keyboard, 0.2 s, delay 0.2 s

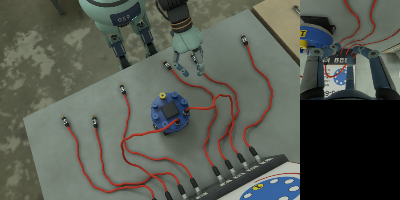R 88 627 320, 30 80 -51, 95 -30 9, 30, tips 0 -34 147, 15 8 147, -15 9 147. Base. Camera 784, -10 94 33, 99 11 0

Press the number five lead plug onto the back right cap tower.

> d6 f15 w25 i8 q5 j3
